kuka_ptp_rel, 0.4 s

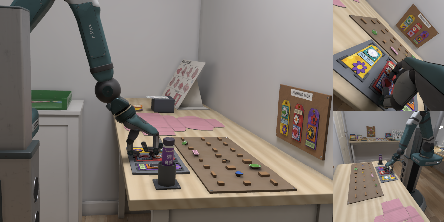R joints 91 25 139 -21 -1, 66 -424 4, -1 0 -100, -1 -100 0, 15, tips 17 25 107, 17 68 108, 7 43 74. Torso joints 595. Base. Camera -1036 -298 343, 97 -17 -17, -16 -99 4

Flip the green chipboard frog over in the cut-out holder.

PTP_REL {A1 -2.05, A2 -3.31, A3 -2.99, A4 6.78, A5 -0.15}
GRIP(24.5)
SET_thumb({thumb_x -0.6, thumb_y -6.0, thumb_z 0.2})
SET_index({index_x -0.9, index_y 6.0, index_z 0.1})
